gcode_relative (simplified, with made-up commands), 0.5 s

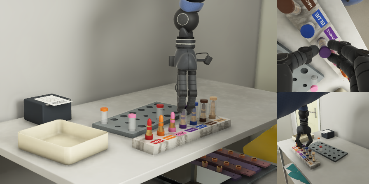R 609 -1 99, -5 8 -100, -57 81 9, 17, tips 0 -20 176, 15 19 178, -15 21 177. Camera 67 1276 472, 47 -85 -24, -87 -49 2

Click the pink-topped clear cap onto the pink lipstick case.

G91 G1 X-0.8 Y0.3 Z3.9 A0.0 B0.0 C0.0 S23.3
M100 (thumb) 0.0 -1.4 -0.1
M100 (index) 0.0 1.7 0.0
M100 (middle) 0.0 0.6 0.0
